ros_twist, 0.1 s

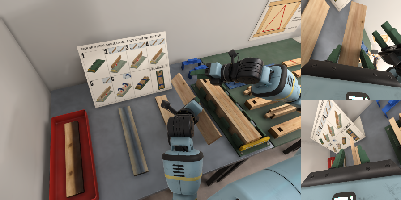R 547 16 204, 71 43 -56, -1 -78 -62, 40. L 453 79 138, 63 -61 -48, -1 -62 78, 57. Base. Camera 97 390 699, 60 -22 -77, -33 -94 1

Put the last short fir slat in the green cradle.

right_twist: {linear: {x: 0.000, y: 0.000, z: 0.000}, angular: {x: 0.00, y: 0.00, z: 0.00}}
right_gripper: {position: 0.040}
left_twist: {linear: {x: 0.000, y: 0.000, z: 0.000}, angular: {x: 0.00, y: 0.00, z: 0.00}}
left_gripper: {position: 0.047}
cmd_vel: {linear: {x: 0.000, y: 0.000}, angular: {z: 0.00}}
